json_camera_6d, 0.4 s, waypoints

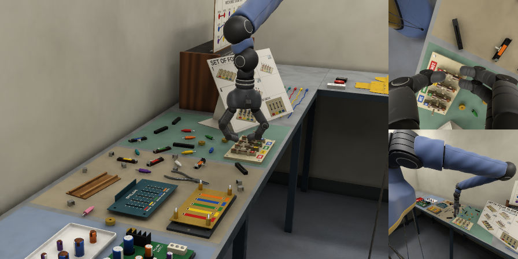R 156 34 1614, -2 95 31, -100 -2 0, 26, tips 0 -27 158, 15 22 160, -15 22 160. Base. Camera 1465, 2 -95 -32
{"arm": {"position": [0.156, 0.034, 1.614], "rotation": [-0.004, 0.313, -0.950, -1.000, -0.017, -0.001], "gripper": 0.026, "thumb": [0.000, -0.027, 0.158], "index": [0.015, 0.022, 0.160], "middle": [-0.015, 0.022, 0.160]}, "base": [0.000, 0.000, 0.000]}

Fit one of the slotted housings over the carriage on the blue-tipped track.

{"arm": {"position": [0.143, 0.065, 1.583], "rotation": [-0.122, 0.308, -0.944, -0.992, -0.053, 0.111], "gripper": 0.022, "thumb": [0.000, -0.024, 0.159], "index": [0.015, 0.022, 0.161], "middle": [-0.015, 0.022, 0.160]}, "base": [0.000, 0.000, 0.000]}
